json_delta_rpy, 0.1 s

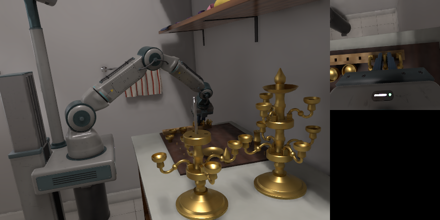R 660 276 48, 1 47 -88, 100 -3 0, 13. Base. Camera 209 -1083 479, 18 96 -23, 97 -21 -10

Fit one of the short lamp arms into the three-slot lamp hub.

{"arm": {"position": {"x": -1.9, "y": -4.7, "z": 15.7}, "grip": 0.00}}
